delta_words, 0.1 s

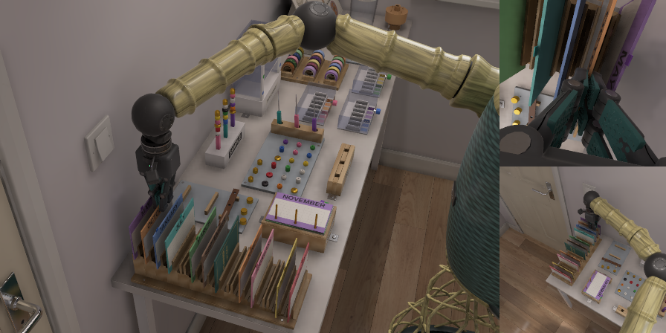R -186 912 989, 0 100 0, -95 0 33, 2. Base. Camera 1091, 1 64 77, 100 -1 0

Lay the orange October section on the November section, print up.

R up 17 near 1 tipaway 0 close 2 B500500500
